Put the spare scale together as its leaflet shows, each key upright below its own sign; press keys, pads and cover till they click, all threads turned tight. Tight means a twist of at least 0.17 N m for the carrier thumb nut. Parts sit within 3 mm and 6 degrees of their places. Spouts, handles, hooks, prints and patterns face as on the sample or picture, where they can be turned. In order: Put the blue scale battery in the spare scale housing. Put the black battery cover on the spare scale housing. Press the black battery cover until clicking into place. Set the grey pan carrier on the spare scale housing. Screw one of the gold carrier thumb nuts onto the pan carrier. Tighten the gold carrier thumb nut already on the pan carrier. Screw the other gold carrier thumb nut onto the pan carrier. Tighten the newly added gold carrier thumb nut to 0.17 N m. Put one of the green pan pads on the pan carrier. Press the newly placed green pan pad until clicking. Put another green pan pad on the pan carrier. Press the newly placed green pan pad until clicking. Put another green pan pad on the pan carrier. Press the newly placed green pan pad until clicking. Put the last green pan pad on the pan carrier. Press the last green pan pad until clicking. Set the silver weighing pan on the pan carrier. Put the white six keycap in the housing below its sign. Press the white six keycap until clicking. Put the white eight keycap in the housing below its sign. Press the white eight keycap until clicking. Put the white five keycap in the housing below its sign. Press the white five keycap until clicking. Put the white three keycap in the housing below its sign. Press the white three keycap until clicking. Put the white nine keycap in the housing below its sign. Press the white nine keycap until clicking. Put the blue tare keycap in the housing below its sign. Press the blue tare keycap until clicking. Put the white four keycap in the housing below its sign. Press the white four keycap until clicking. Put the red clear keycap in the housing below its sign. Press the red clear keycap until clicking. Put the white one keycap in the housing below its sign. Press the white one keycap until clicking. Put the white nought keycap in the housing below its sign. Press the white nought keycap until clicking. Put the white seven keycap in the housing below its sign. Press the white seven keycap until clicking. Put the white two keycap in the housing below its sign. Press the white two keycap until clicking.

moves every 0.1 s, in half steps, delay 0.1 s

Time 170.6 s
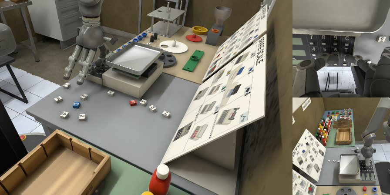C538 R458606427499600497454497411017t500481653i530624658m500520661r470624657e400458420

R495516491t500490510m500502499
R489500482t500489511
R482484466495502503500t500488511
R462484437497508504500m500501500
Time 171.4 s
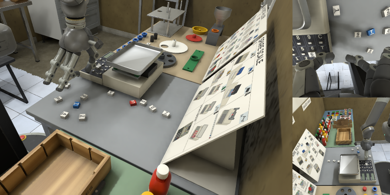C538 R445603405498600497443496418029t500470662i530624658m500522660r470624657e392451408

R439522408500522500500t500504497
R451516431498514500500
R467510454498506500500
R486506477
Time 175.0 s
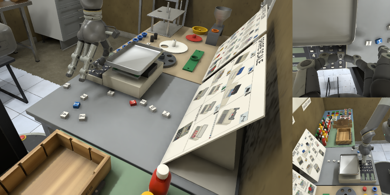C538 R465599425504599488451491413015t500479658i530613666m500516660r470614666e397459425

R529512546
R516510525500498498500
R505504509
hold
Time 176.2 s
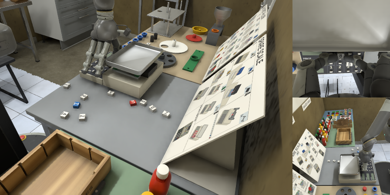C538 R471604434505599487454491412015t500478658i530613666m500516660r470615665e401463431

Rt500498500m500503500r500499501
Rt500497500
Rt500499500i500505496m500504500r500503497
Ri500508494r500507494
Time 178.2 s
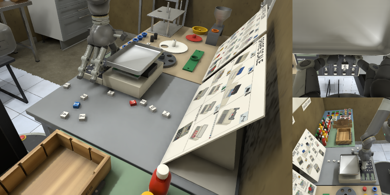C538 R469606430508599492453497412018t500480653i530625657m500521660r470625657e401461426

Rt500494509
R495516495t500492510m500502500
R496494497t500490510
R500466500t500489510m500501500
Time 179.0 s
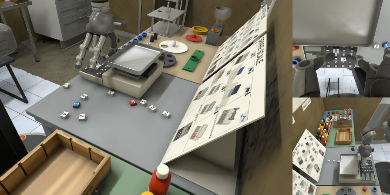C538 R469589430506599492453495412029t500471662i530625657m500523660r470625657e391454420

R538414466503500507500
R563444442505500509500
R580482427505502509500
R585510421505502507500
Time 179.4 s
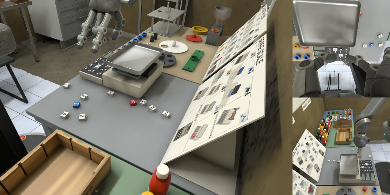C538 R479572421501600495453496412025t500475658i530625657m500522660r470625657e396454415

R583522419505500507500
R580526416505500507500
R572534411503502505500
R562544411503502505500
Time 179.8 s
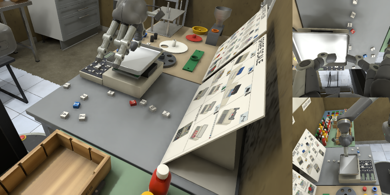C538 R497577403494600498453495412025t500475658i530625657m500522660r470625657e415466410

R546564423505500505500
R531584438505500505500
R517596462504502503500
R507594485502502500500
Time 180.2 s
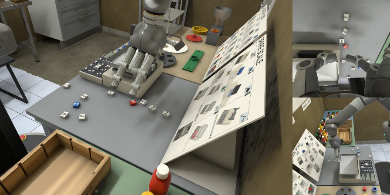C538 R506593387489599501452496412024t500475658i530625657m500522660r470625657e430479404

R500574498
R498548502
R498522502
R498506500500500500500
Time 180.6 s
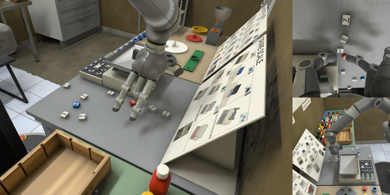C538 R507607386489599502452496412024t500475658i530625657m500522660r470625657e434485403

hold
hold
R500508500
R500516500500498500500
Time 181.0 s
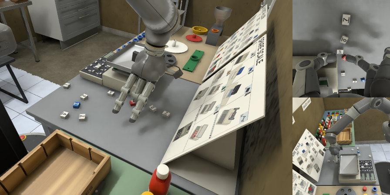C538 R507608386489599502452496412024t500475658i530625657m500522660r470625657e434485403

R500520500
R500520500
R500516500
R500514500t500503499m500496500
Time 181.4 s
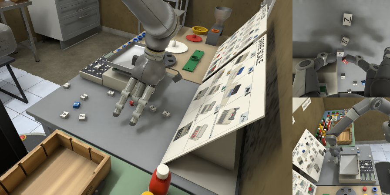C538 R507612387489599502453496412024t500475658i530625657m500522660r470625657e435487403

Rt500504499m500495500
R498504498t500504500
Rt500504500m500495500
R500502500m500495500
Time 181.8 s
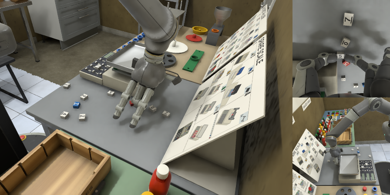C538 R507614386489599502452496412017t500478658i530625657m500518660r470625657e436488403

Rt500504500m500495500
Rt500500499i500498501m500498499r500499501
Ri500494505r500494505
Ri500494505r500493506
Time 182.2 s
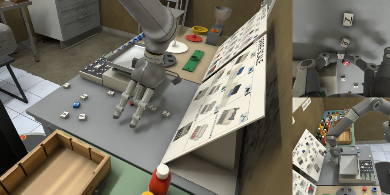C538 R507614387489599502452496412015t500479658i530622658m500517660r470623658e436488403

R500498500r500492506
R500482500i500495504r500494505
R500460500t500502499i500495504m500498499r500495504
R498430500i500495504
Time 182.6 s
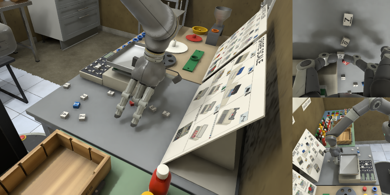C538 R507610387489599502452496412015t500478658i530616663m500516660r470615665e434486403

R498406500
R497388506
R493386519
R475408548500498500500r500499500
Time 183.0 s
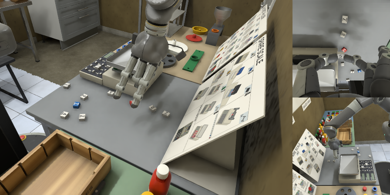C538 R506587388490599502452497412015t500478658i530613666m500516660r470614666e426475404

R456442578
R440472597
R432490600
R423498594
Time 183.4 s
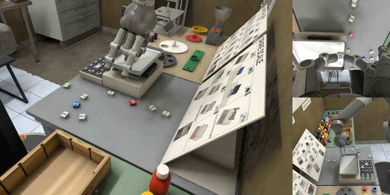C538 R494579407490599502453497412015t500478658i530613666m500516660r470612666e413464411

R416500589500498502500
R412500586
R412504586
R417524579
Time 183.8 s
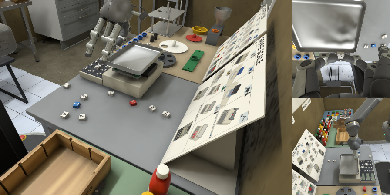C538 R474579427490599501454496411015t500478658i530613666m500516660r470613666e399456416

R429550569
R456576545502498502500
R478588521
R493576505
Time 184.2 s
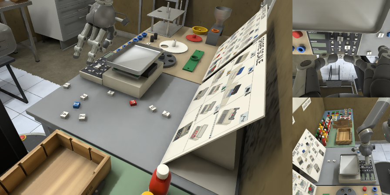C538 R463594437489599501455496411015t500478658i530613666m500516660r470613666e400459422

R498550500
R500524500500500498500
hold
hold
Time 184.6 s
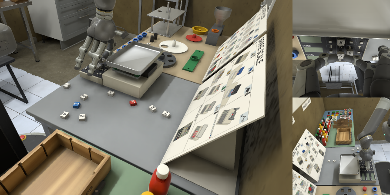C538 R463601437489599501455496411015t500478658i530613666m500516660r470613666e403462424

hold
R500504498500502500500
R502510500
R502512500500502500500
R500510500t500501500
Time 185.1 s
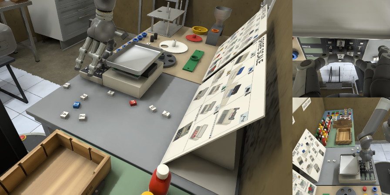C538 R463602437489599502454496411015t500478658i530613666m500516660r470613666e404462424

R500508500m500499500
Rt500499500m500501500
Rt500498500m500503500
Rt500497500
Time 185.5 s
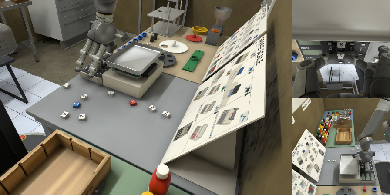C538 R464604437489599502453496412015t500478658i530613666m500517660r470613666e405463425

Rt500499500i500503498m500504500r500503498
Ri500507495r500508495
Ri500509493r500509493
R498492498496500497500i500507494r500507494
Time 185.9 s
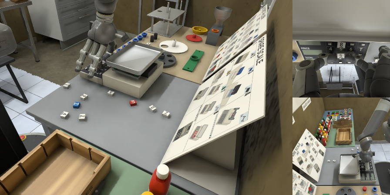C538 R464604437489599502453496412021t500477658i530618663m500520660r470618662e405463424

R496486497491500494500i500504496r500504497
R491486492487500494500i500504496r500503497
R489494484485498493500r500505496
R489500482491498494500r500503497
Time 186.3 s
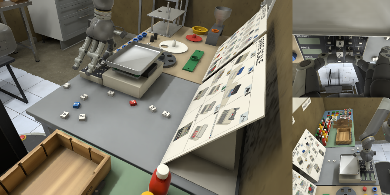C538 R462601436493600494453492412021t500477658i530620661m500521660r470622660e399461427

R491506484494500497500
R494512489
R499520496r500501499
R500522500
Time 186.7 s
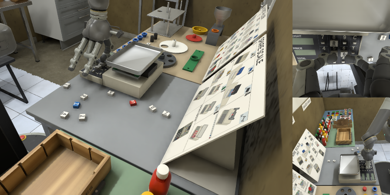C538 R461603433495599491454490412021t500477658i530621661m500521660r470624657e399461428

R498524500
R496528497t500498503
R497530495
R497530495t500496506
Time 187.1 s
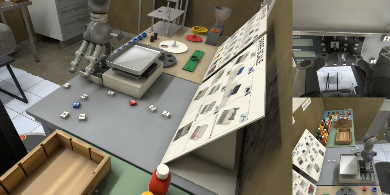C538 R461605434496600492454491412019t500479654i530621661m500522659r470624657e400462429

Rm500499502
Rt500495508
Rt500494509m500498503
R495524493t500492509i500503497m500500503
R491502492t500492508
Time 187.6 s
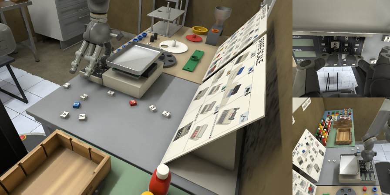C538 R461605434497600492454492412019t500479654i530620661m500522659r470624657e400462428

R484478485t500491509m500501503
R461476465500492502500t500492507i500503497m500501500
R437484442502484498500t500497501m500500499
R422498425504480499500t500502497i500503497
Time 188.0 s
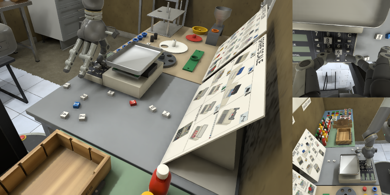C538 R453601426497600492459492409028t500471663i530618662m500522661r470624657e394456422

R418508423504476499500t500504495i500506494
R421516427504476499500
R430520435504480499500
R451524453502488500500
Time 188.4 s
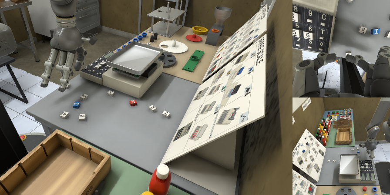C538 R437604410500600496475496403025t500474658i530619662m500522660r470624657e388449410

R472524473500494500500
R488516490500498502500
hold
hold
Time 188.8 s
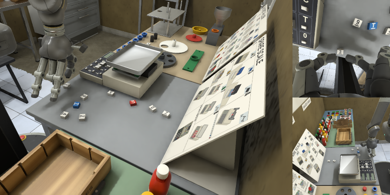C538 R433607406499600497478497403024t500475658i530619662m500522660r470624657e390450408

hold
R502508500
R502516500
R502522500
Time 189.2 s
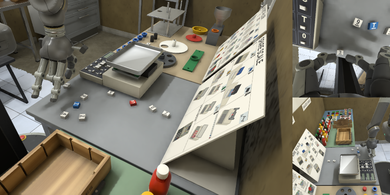C538 R433609406499600496478496403024t500475658i530619662m500522660r470624657e392451409

R500522500
R500518500
R500512500t500503500m500495500
R500508500t500504500
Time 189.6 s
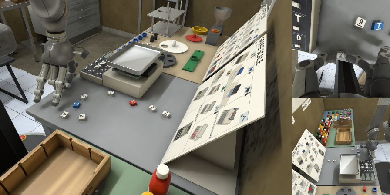C538 R433613406499600496478496403023t500475658i530619662m500522660r470624657e396453410

Rt500504500m500495500
Rt500504500m500495500
R500500500t500504500m500495500
Rt500499500m500499500
Rt500500499i500504496m500497498r500497503
